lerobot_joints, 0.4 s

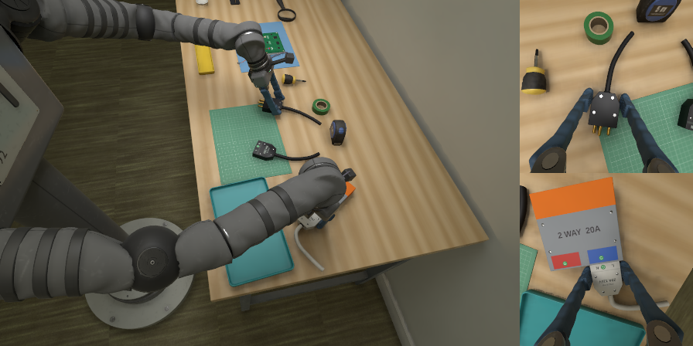R joints 71 0 -69 36 -142 89 -37, 713 -17 820, 14 13 -98, 69 -72 0, 54. L joints 36 50 -36 89 -151 86 -15, 630 390 825, 41 -9 -91, -21 -98 0, 54. Camera 536 -323 1561, 4 51 -86, 100 0 4
{"right_j1.pos": 70.6, "right_j2.pos": -0.3, "right_j3.pos": -69.5, "right_j4.pos": 35.9, "right_j5.pos": -142.1, "right_j6.pos": 89.3, "right_j7.pos": -36.6, "right_grip.pos": 43, "left_j1.pos": 36.3, "left_j2.pos": 49.8, "left_j3.pos": -35.6, "left_j4.pos": 89.2, "left_j5.pos": -150.9, "left_j6.pos": 85.8, "left_j7.pos": -15.2, "left_grip.pos": 43}

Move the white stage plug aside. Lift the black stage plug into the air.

{"right_j1.pos": 73.7, "right_j2.pos": 2.4, "right_j3.pos": -72.4, "right_j4.pos": 41.7, "right_j5.pos": -140.0, "right_j6.pos": 92.7, "right_j7.pos": -32.3, "right_grip.pos": 36, "left_j1.pos": 39.3, "left_j2.pos": 51.6, "left_j3.pos": -36.1, "left_j4.pos": 91.7, "left_j5.pos": -150.2, "left_j6.pos": 89.8, "left_j7.pos": -15.3, "left_grip.pos": 36}
